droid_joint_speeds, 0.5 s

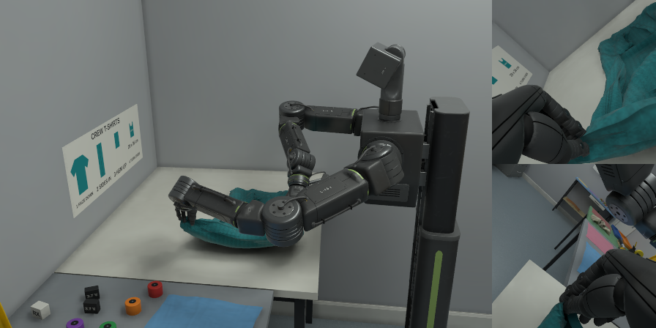R joints 94 9 -104 120 58 -33 38, 291 175 121, -1 20 -98, -2 98 20, 0, tips 11 38 105, 19 43 106, 1 43 106, -11 38 102, -23 40 92. L joints 67 45 -61 71 110 -63 -55, 613 204 121, 8 -20 -98, -36 91 -22, 0, tips 12 -31 105, 18 -44 106, 4 -43 107, -11 -39 103, -24 -40 92. Torso joints 653. Base. Camera 105 1427 775, 25 -91 -34, -97 -25 -3

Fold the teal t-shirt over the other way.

[-0.25, -0.32, -0.08, -0.37, -0.22, 0.00, 0.05, 1.00, 0.000, 0.000, 0.000, 0.000, 0.000, 0.000, 0.000, 0.000, 0.000, 0.000, 0.000, 0.000, 0.000, 0.000, 0.000, -0.11, 0.03, 0.01, -0.23, 0.00, -0.07, -0.29, 1.00, 0.000, 0.000, 0.000, 0.000, 0.000, 0.000, 0.000, 0.000, 0.000, 0.000, 0.000, 0.000, 0.000, 0.000, 0.000, 0.000, 0.000, 0.000, 0.000]
